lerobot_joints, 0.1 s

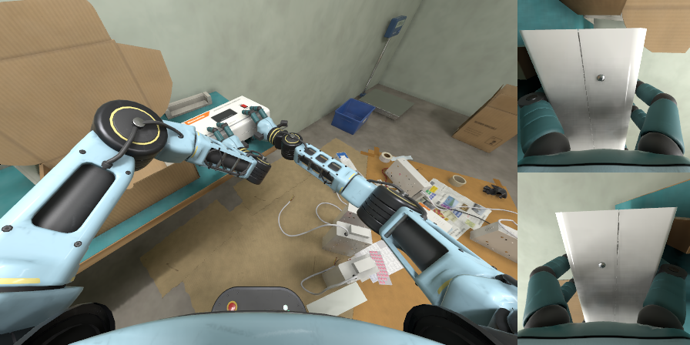R joints 54 15 -63 63 -40 0 -87, 713 39 84, 76 65 -5, -4 -3 -100, 71, tips 19 -35 131, 19 52 131, -19 53 131, -19 -34 131. L joints 99 -1 -137 81 38 -103 -44, 617 152 81, 76 65 -6, 5 4 100, 73, tips 19 34 131, 19 -56 130, -19 -53 131, -19 34 131. Torso joints 549. Base. Head 0 51. Camera 132 1 483, 62 0 -78, 0 -100 0
{"right_j1.pos": 54.5, "right_j2.pos": 15.3, "right_j3.pos": -63.3, "right_j4.pos": 63.2, "right_j5.pos": -40.0, "right_j6.pos": 0.0, "right_j7.pos": -87.3, "right_grip.pos": 63, "right_thumb_x.pos": 18.5, "right_thumb_y.pos": -35.1, "right_thumb_z.pos": 130.7, "right_index_x.pos": 18.6, "right_index_y.pos": 51.7, "right_index_z.pos": 131.0, "right_middle_x.pos": -18.6, "right_middle_y.pos": 52.8, "right_middle_z.pos": 130.8, "right_ring_x.pos": -18.6, "right_ring_y.pos": -34.0, "right_ring_z.pos": 130.9, "left_j1.pos": 98.7, "left_j2.pos": -0.9, "left_j3.pos": -136.7, "left_j4.pos": 81.4, "left_j5.pos": 37.8, "left_j6.pos": -102.5, "left_j7.pos": -43.7, "left_grip.pos": 66, "left_thumb_x.pos": 18.9, "left_thumb_y.pos": 33.5, "left_thumb_z.pos": 130.6, "left_index_x.pos": 18.6, "left_index_y.pos": -56.0, "left_index_z.pos": 130.3, "left_middle_x.pos": -18.6, "left_middle_y.pos": -52.5, "left_middle_z.pos": 130.9, "left_ring_x.pos": -18.6, "left_ring_y.pos": 34.1, "left_ring_z.pos": 130.8, "t1.pos": 548.5, "forward.pos": 0.0, "left.pos": 0.0, "turn_left.pos": 0.0, "pan.pos": 0.2, "tilt.pos": 51.3}

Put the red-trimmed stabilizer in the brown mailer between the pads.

{"right_j1.pos": 63.4, "right_j2.pos": 22.8, "right_j3.pos": -74.5, "right_j4.pos": 72.9, "right_j5.pos": -32.5, "right_j6.pos": -6.9, "right_j7.pos": -81.8, "right_grip.pos": 50, "right_thumb_x.pos": 18.5, "right_thumb_y.pos": -28.4, "right_thumb_z.pos": 129.9, "right_index_x.pos": 18.6, "right_index_y.pos": 29.6, "right_index_z.pos": 131.5, "right_middle_x.pos": -18.6, "right_middle_y.pos": 29.7, "right_middle_z.pos": 131.3, "right_ring_x.pos": -18.6, "right_ring_y.pos": -23.1, "right_ring_z.pos": 129.1, "left_j1.pos": 104.9, "left_j2.pos": 0.7, "left_j3.pos": -134.0, "left_j4.pos": 87.5, "left_j5.pos": 39.5, "left_j6.pos": -105.6, "left_j7.pos": -45.9, "left_grip.pos": 52, "left_thumb_x.pos": 18.9, "left_thumb_y.pos": 26.6, "left_thumb_z.pos": 129.6, "left_index_x.pos": 18.6, "left_index_y.pos": -30.8, "left_index_z.pos": 131.7, "left_middle_x.pos": -18.6, "left_middle_y.pos": -30.7, "left_middle_z.pos": 132.0, "left_ring_x.pos": -18.6, "left_ring_y.pos": 20.6, "left_ring_z.pos": 128.9, "t1.pos": 550.0, "forward.pos": -0.2, "left.pos": -0.1, "turn_left.pos": 0.0, "pan.pos": 0.2, "tilt.pos": 51.3}
